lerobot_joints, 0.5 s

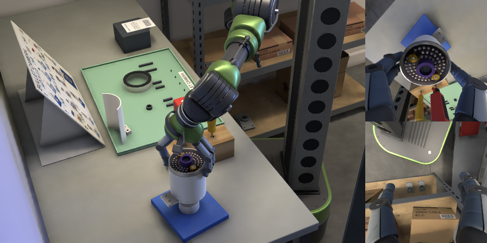R joints 20 -11 38 -22 -58 -30, 115 -246 656, 6 15 -99, 91 40 12, 126, tips 0 -75 146, 12 74 147, -12 74 147. L joints 70 31 61 39 -89 94, 340 734 1027, -1 0 -100, 96 -28 -1, 81, tips 0 48 144, 12 -50 146, -12 -50 146. Torso joints 839. Base. Camera 298 1639 1902, 4 -77 -63, -100 -1 -4
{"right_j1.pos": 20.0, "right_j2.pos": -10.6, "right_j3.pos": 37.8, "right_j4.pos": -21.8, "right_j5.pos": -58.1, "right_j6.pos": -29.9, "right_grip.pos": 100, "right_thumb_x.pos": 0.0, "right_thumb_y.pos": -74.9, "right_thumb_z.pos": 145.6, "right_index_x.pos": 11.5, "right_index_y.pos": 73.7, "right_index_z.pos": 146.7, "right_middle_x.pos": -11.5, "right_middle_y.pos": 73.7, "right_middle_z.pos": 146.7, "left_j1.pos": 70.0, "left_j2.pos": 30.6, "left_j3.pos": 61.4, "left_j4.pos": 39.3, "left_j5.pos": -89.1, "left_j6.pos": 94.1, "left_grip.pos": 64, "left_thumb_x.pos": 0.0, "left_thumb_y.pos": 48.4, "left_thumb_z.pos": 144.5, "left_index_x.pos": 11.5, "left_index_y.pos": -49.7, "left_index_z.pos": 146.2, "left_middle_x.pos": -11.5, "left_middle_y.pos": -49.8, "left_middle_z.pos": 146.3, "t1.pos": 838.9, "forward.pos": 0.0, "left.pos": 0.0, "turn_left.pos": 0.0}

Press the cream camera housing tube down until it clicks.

{"right_j1.pos": 18.9, "right_j2.pos": -10.9, "right_j3.pos": 38.6, "right_j4.pos": -21.2, "right_j5.pos": -58.7, "right_j6.pos": -29.4, "right_grip.pos": 100, "right_thumb_x.pos": 0.0, "right_thumb_y.pos": -74.8, "right_thumb_z.pos": 145.6, "right_index_x.pos": 11.5, "right_index_y.pos": 73.6, "right_index_z.pos": 146.8, "right_middle_x.pos": -11.5, "right_middle_y.pos": 73.6, "right_middle_z.pos": 146.8, "left_j1.pos": 70.2, "left_j2.pos": 31.4, "left_j3.pos": 56.6, "left_j4.pos": 39.6, "left_j5.pos": -86.4, "left_j6.pos": 91.6, "left_grip.pos": 52, "left_thumb_x.pos": 0.0, "left_thumb_y.pos": 10.6, "left_thumb_z.pos": 137.4, "left_index_x.pos": 11.5, "left_index_y.pos": -17.6, "left_index_z.pos": 142.3, "left_middle_x.pos": -11.5, "left_middle_y.pos": -18.7, "left_middle_z.pos": 142.5, "t1.pos": 837.9, "forward.pos": 0.1, "left.pos": 0.1, "turn_left.pos": 0.0}
